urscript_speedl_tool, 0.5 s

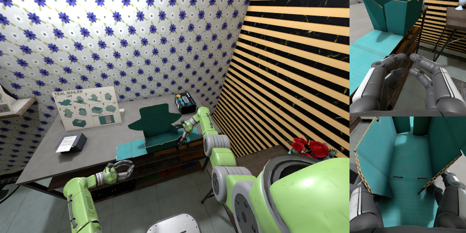R 9 696 507, -72 64 -27, -37 -2 93, 126, tips 18 -67 148, 18 77 145, -18 58 148, -18 -60 150. L -269 717 295, 70 45 56, 62 0 -78, 7, tips 19 12 146, 18 -11 147, -18 -12 146, -18 12 146. Base. Camera 1525, 0 70 72, 100 0 0

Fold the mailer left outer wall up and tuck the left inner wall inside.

speedl(in_tool([0.000, 0.000, 0.000, 0.00, 0.00, 0.00]), a=5) # right
rq_move(24) # right
set_thumb([0.000, 0.000, 0.000]) # right
set_index([0.000, 0.000, 0.000]) # right
set_middle([0.000, 0.000, 0.000]) # right
set_ring([0.000, 0.000, 0.000]) # right
speedl(in_tool([-0.024, -0.003, 0.030, 0.15, 0.26, -0.21]), a=5) # left
rq_move(219) # left
set_thumb([0.000, 0.009, 0.000]) # left
set_index([0.000, -0.011, 0.000]) # left
set_middle([0.000, -0.009, 0.000]) # left
set_ring([0.000, 0.009, 0.000]) # left
set_base([0.000, 0.000, 0.000])
